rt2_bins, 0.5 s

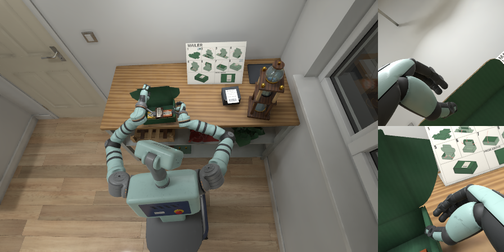R 640 -55 931, 56 66 -50, 76 -65 0, 18, tips 15 24 104, 18 55 105, 4 55 105. L 639 83 1122, 83 -16 -53, -52 9 -85, 25, tips 13 -21 104, 18 -58 105, 3 -58 105. Base. Camera -102 -179 2001, 47 4 -88, -7 -99 -8

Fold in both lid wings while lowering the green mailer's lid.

0 128 127 142 128 128 128 169 129 126 129 128 129 128 128 129 128 123 188 118 67 172 119 179 128 128 128 128 128 128 128 129 128 128 128 128
